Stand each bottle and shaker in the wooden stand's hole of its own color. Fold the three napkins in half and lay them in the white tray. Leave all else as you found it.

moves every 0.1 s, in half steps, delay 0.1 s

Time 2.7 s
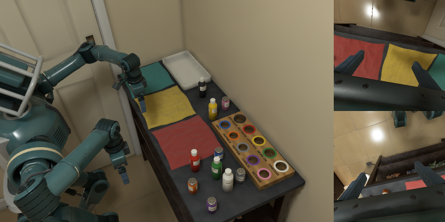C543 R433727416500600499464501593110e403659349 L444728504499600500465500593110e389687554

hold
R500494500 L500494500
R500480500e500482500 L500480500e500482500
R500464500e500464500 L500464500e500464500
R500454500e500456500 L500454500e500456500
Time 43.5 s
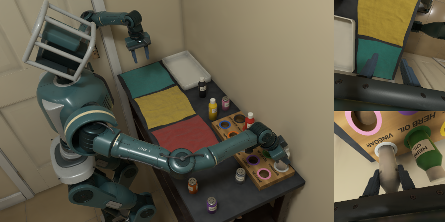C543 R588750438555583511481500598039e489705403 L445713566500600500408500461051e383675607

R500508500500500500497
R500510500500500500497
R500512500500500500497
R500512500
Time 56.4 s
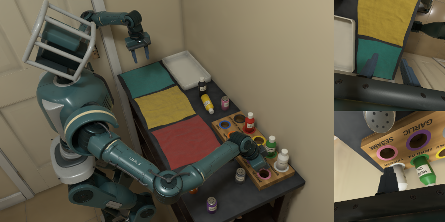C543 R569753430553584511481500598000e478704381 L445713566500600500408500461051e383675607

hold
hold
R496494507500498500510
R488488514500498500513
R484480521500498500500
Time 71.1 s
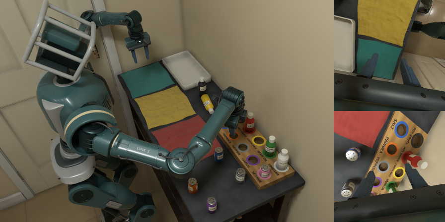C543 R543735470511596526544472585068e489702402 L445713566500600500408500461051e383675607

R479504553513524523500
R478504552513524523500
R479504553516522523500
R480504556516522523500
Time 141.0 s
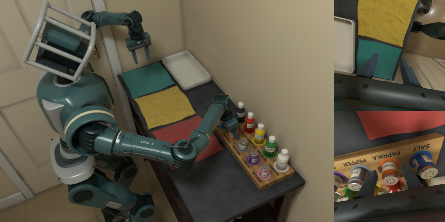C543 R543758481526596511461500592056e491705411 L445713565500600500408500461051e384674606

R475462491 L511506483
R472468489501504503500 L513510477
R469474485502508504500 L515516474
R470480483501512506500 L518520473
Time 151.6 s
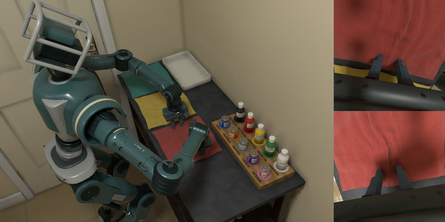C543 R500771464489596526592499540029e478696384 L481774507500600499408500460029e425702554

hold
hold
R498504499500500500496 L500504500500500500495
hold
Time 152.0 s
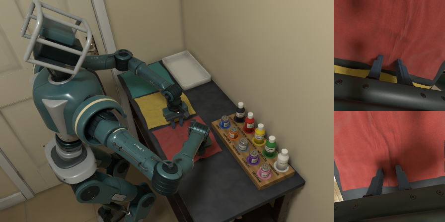C543 R500771464489596526592500540029e478696384 L481774507500600499408500460029e425702554

hold
R498504499499500502494 L500504500500500500495
hold
hold
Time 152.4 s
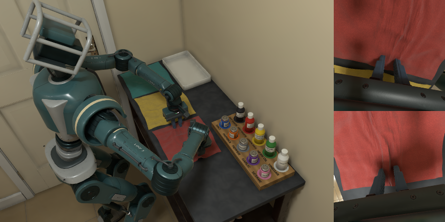C543 R500771464489596525592500540019e478696384 L481774507500600499408500460020e425702554

hold
R500504500500500500495 L500504500500500500494
hold
hold
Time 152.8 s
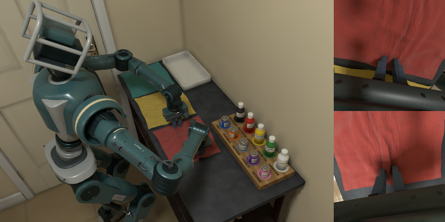C543 R500771464489596526592499540015e478696384 L481774507500600499408500460014e425702554

hold
R500504500499500502495 L500504500500500500496
hold
hold
R501504498500500500496 L502504501500500500496
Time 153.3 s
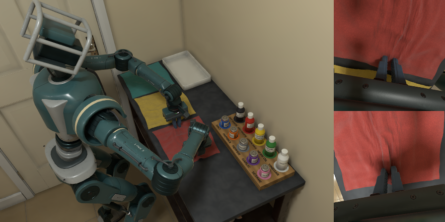C543 R500771464489596525592500540010e478696384 L481774507500600499408500460011e425702554

hold
R499504497500500500504 L500502500500500500504
hold
hold
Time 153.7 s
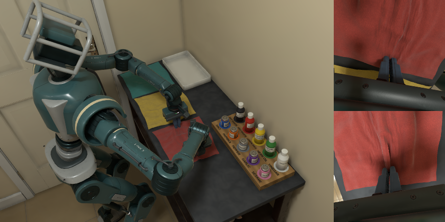C543 R500771464489596526592500540005e478696384 L481774507500600499408500460004e425702554

R498504499499502502495 L500504500500500500495
hold
hold
hold
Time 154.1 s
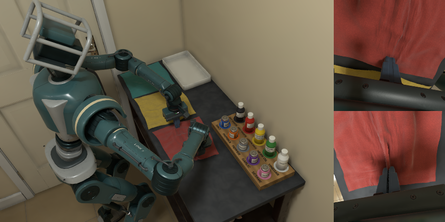C543 R500771464489596526592500540002e478696384 L481774507500600499408500460000e425702554

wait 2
L502496501
L503490499500500500520
L504486493
R501504498500500500500 L509486487500500500540
L507490490
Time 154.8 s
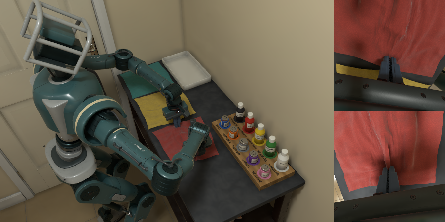C543 R500771464489596526592500540002e478696384 L482772506500600499408500460008e426701554

hold
L502498501
hold
hold
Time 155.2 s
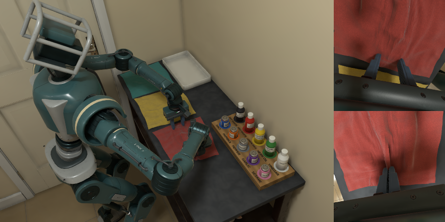C543 R500771464489596526592500540002e478696384 L482771505500600500408500460040e426700553

L500502500500500500506
hold
L500504500
L501508498
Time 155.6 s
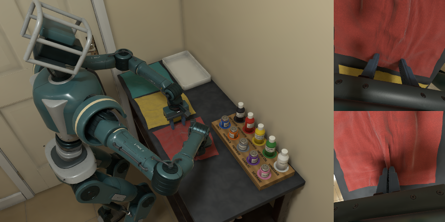C543 R500771464489596526592500540002e478696384 L483771505500600500408500460046e426700553

L501512498
L500512500
L500512500
L500512500
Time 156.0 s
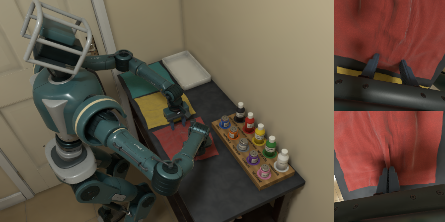C543 R500771464489596526592500540002e478696384 L483773505500600500408500460046e426701552

L500510500
hold
hold
L500506500500500500492
hold
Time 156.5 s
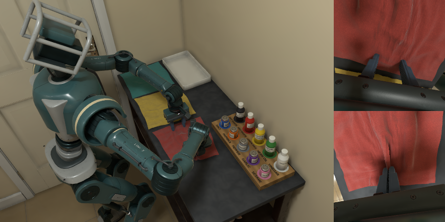C543 R500771464489596526592500540002e478696384 L483774505500600499408500460046e426702552

hold
L502506501
L502506501500500500496
hold
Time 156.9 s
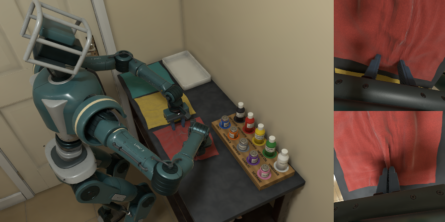C543 R500771464489596526592500540002e478696384 L483774505500600499408500461036e426702552

hold
hold
L500506500500500500494
hold
hold
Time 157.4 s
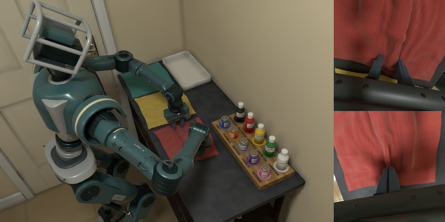C543 R500771464489596526592500540002e478696384 L483774505500600499408500461030e426702552

hold
L502506501500500500494
hold
hold
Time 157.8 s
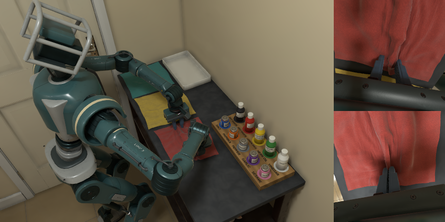C543 R500771464489596526592500540002e478696384 L483774505500600499408500461024e426702552

hold
L500506500500500500495
hold
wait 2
L499506502500498500494
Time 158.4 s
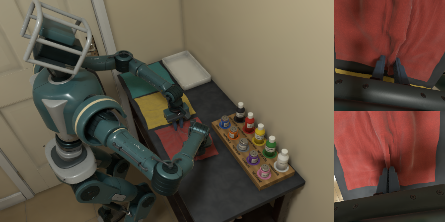C543 R500771464489596526592500540002e478696384 L483774505500600499408500461020e426702552

hold
hold
hold
L502506501500500500496
hold
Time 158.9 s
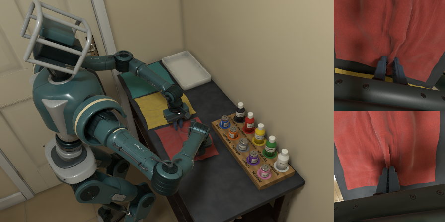C543 R500771464489596526592500540002e478696384 L482774505500600499408500460014e426702552

hold
hold
L501506503500500500494
L501506503500500500494
L502506504500500500505
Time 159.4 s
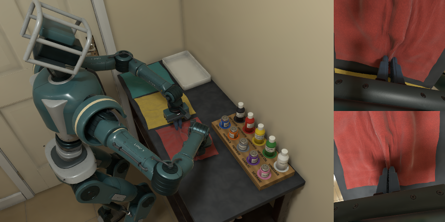C543 R500771464489596526592500540002e478696384 L482774505500600499408500460003e426702552

hold
hold
L502506501502500501495
hold
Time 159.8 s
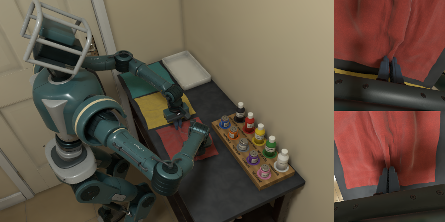C543 R500771464489596526592500540002e478696384 L482774505500600499408500461005e426702552

L501506503500500500500
hold
hold
hold
R501496498 L501496503
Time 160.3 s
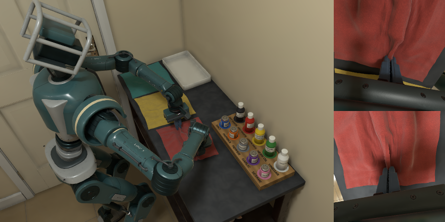C543 R500771464489596526592500540002e478696384 L482774505500600499408500461002e426702552

R501488498 L501486503
R502474501 L499472502
R503462499 L497460501
R501456498 L499452502
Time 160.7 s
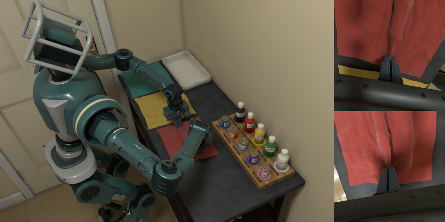C543 R500767464489596526592500540002e478695384 L482770505500600499408500461002e426700553

R501454498 L499450502
R501452498501500498500 L499448502502500497500
R501450498502500494500 L497450501503500495500
R501448498503500492500 L499450502503500495500
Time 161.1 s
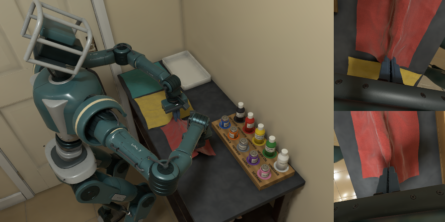C543 R500757464490596526592499540002e476692382 L482758505502600500408502461002e426694555

R501450498503500492500 L499450502503500492500
R503454499503500492500 L499456502503500492500
R502458501503500492500 L499460504504500493500
R501462506504500493500 L500462512505500492500
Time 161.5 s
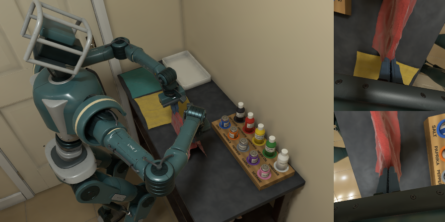C543 R500746464496596529591492540002e474689379 L482748505507600502408507461002e426688558

R500464512505500492500 L498464518507498493500
R498466518505500492500 L496468521507498493500
R496470521505500492500 L494470524507500493500
R496476521504500493500 L494476524506500494500
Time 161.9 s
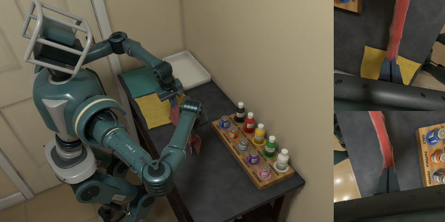C543 R500738467501594533591485539002e473687378 L482740509514599506409515461002e424682561

R496482517504500493500 L494482520506500494500
R500486512503500495500 L496488517505498496500
R499490509502500497500 L497492512504498498500
R499496504 L499496509
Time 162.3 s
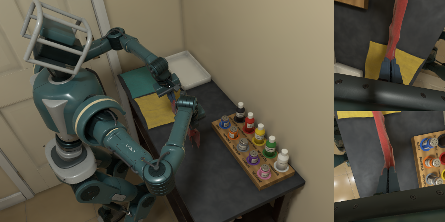C543 R499734470505593536590480539002e474688379 L480736512517598510410520461002e422679564

hold
hold
hold
hold
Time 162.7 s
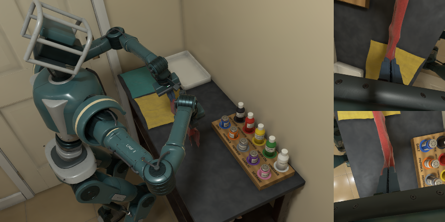C543 R499733471505593536590480539002e474688379 L480736513518598510410520461002e422678565

hold
hold
hold
hold
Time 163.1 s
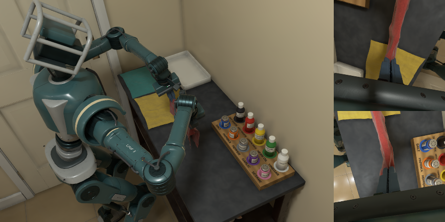C543 R499733471505593536590480539002e474688379 L480736513518598510410520461002e422678565

hold
hold
hold
hold
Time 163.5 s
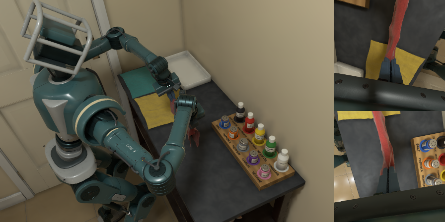C543 R499733471505593536590480539002e474688379 L480736513518598510410520461002e422678565

hold
hold
hold
hold
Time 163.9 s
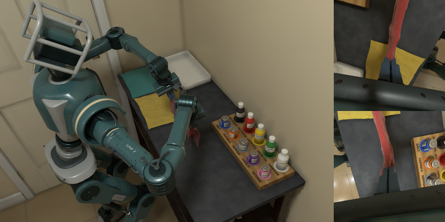C543 R499733471505593536590480539002e474688379 L480736513518598510410520461002e422678565

hold
R501500506501500498500 L498500511503500499500
R499498516502500497500 L497498519504500498500
R498498525502500497500 L497498529505500496500
R498496532503500495500 L499496535505500496500
R500494540504500493500 L498494544505500496500
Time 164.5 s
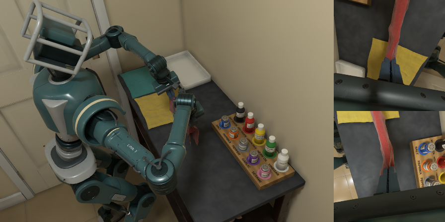C543 R498733474507592538589478539002e476689381 L480735516520597512411523462002e420677567

R500494548505500492500 L496494550506498494500
R499494557505500492500 L495494559505498492500
R496492564505500492500e538522551 L497494567507498490500
R498494573507500490500e540524560 L498496575508498491500
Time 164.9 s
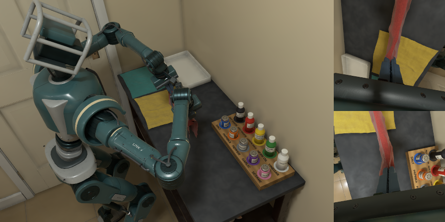C543 R498732484511590542588471538002e482694388 L479733527524596515412528462002e416676574

R500498577508500488500e539528568 L498500580508498491500
R501500579507500490500e537530575 L500500581508500491500
R500500581507498490500e533524577 L498500583508500491500
R501500579507498490500 L501500582508498491500
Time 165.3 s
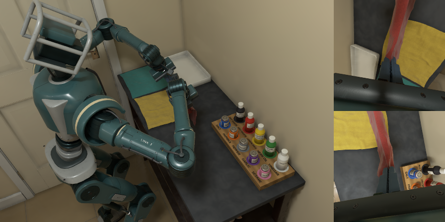C543 R497731499517587546586464537002e490700402 L479733541530593520414536463002e407675583

R502500580505500492500 L501500582507498493500
R503500579504500491500 L502500580505498492500
R502502580505500489500 L504502582505498492500
R505500580505500492500 L504500582507498493500
